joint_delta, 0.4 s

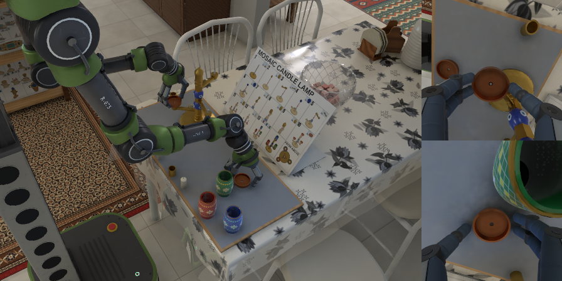R joints -2 11 64 -41 -61 -102, 548 -266 793, 0 0 -100, -49 87 0, 67, tips 0 -42 146, 12 42 147, -12 42 147. L joints -16 -3 97 -19 -58 -150, 501 131 885, -1 -1 -100, 99 17 -1, 51, tips 0 34 145, 12 -34 146, -12 -34 146. Torso joints 757. Base. Camera -51 -923 1892, 40 57 -72, 84 -54 3

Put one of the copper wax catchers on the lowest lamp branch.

R500500500500500500501t500500500i500500500m500501500 L499500481496517508486t500487498i500511498m500511498
